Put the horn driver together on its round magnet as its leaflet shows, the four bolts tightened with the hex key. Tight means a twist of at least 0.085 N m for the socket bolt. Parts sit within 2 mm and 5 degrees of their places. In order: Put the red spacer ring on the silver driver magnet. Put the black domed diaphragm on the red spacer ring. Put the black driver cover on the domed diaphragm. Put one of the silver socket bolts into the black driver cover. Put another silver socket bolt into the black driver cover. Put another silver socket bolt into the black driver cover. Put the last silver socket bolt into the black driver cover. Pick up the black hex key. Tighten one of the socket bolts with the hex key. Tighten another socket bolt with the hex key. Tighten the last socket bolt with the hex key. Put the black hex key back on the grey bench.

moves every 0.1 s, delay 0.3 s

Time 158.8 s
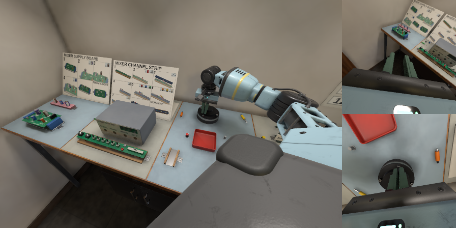C541 R546619393500600501412500548004e596568333 L360571264472541587595500531025e387562141 E460540

R500500500500511500500
hold
hold
R500500500501511500500
R500501500501519500500
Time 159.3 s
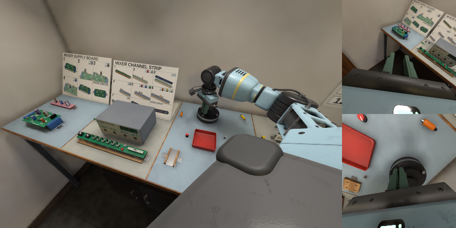C541 R546619392501600500460500592004e596568333 L360571264472541587595500531025e387562141 E460540

R500501500500514500500
R500501500500506500500
hold
hold
R500500500501520501500
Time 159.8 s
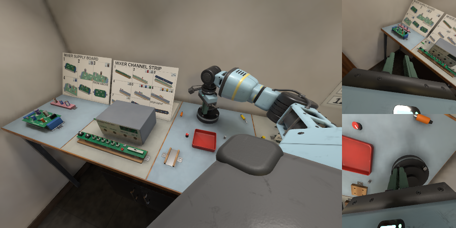C541 R546619392501600500476500597004e596568333 L360571264472541587595500531025e387562141 E460540

R500500499501536501500
R500500500500527500500
R500500500500511500500
hold
hold
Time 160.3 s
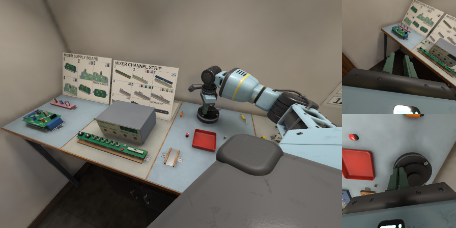C541 R546619392500600500503500600004e596569333 L360571264472541587595500531025e387562141 E460540

R500500501501491500500
R500500501500482500500
R500500500500487500500
R500500500500495500500
hold
